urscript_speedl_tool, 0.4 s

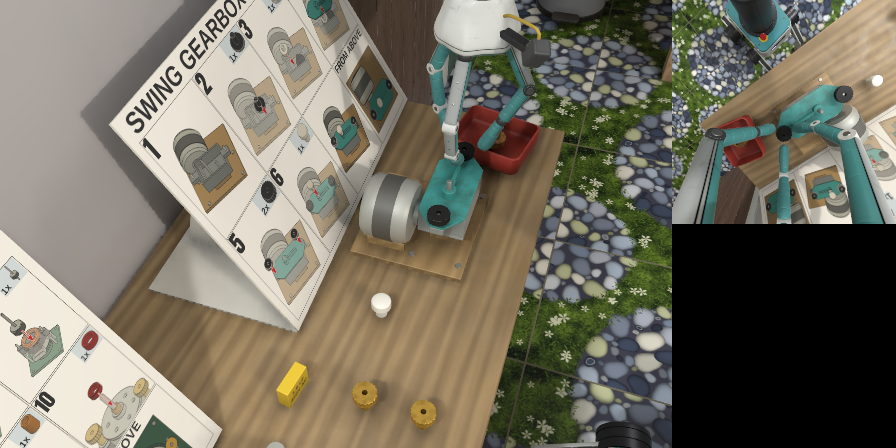R 116 553 610, 0 100 0, -100 0 -6, 31, tips 0 -22 199, 19 11 200, -19 11 200. Camera 648, -5 75 66, 100 6 0

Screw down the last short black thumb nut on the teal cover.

speedl(in_tool([0.000, -0.001, 0.011, -0.01, 0.01, -0.72]), a=5)
rq_move(210)
set_thumb([0.000, 0.000, 0.000])
set_index([0.000, 0.000, 0.000])
set_middle([0.000, 0.000, 0.000])
